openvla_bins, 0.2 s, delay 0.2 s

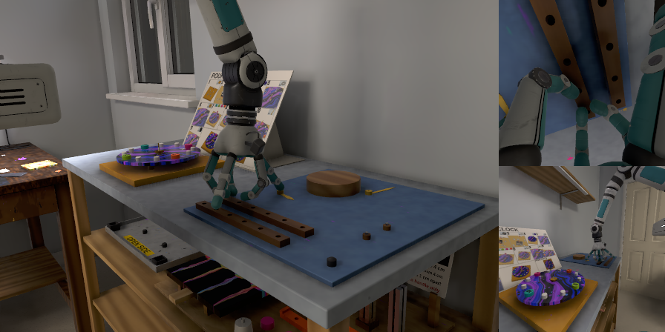R -27 65 849, -7 99 15, -83 -14 54, 23, tips 0 -20 133, 113 -37 129, 12 16 133, -11 16 132, -113 -37 129. Base. Camera 295, -4 -97 -24

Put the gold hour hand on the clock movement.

127 127 127 128 128 128 37 128 128 128 128 128 128 128 128 128 128 128 128 128 128 128 128 128 128
